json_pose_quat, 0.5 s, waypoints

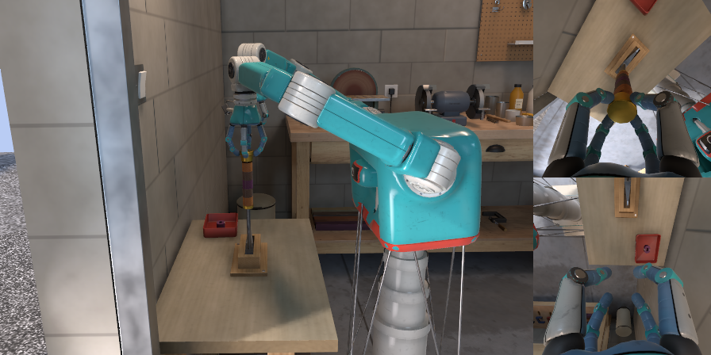R 434 -206 361, -1 0 -100, 68 -73 0, 44, tips 0 -28 123, 29 0 123, 0 29 123, -28 0 123. L 459 24 329, 0 0 -100, -14 -99 0, 33, tips 0 23 122, 23 0 122, 0 -23 122, -23 0 122. Base. Camera 462 1248 604, -4 -96 -27, -100 5 -2
{"right": {"position": [0.434, -0.206, 0.361], "rotation": [0.000, 0.930, 0.367, -0.004], "gripper": 0.044, "thumb": [0.000, -0.028, 0.123], "index": [0.029, 0.000, 0.123], "middle": [0.000, 0.029, 0.123], "ring": [-0.028, 0.000, 0.123]}, "left": {"position": [0.459, 0.024, 0.329], "rotation": [0.002, -0.997, 0.071, 0.001], "gripper": 0.033, "thumb": [0.000, 0.023, 0.122], "index": [0.023, 0.000, 0.122], "middle": [0.000, -0.023, 0.122], "ring": [-0.023, 0.000, 0.122]}, "base": [0.000, 0.000, 0.000]}

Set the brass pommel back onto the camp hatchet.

{"left": {"position": [0.460, 0.024, 0.326], "rotation": [0.000, -0.784, 0.621, 0.002], "gripper": 0.019, "thumb": [0.000, 0.009, 0.115], "index": [0.000, 0.003, 0.111], "middle": [-0.001, -0.003, 0.112], "ring": [-0.001, 0.003, 0.112]}}
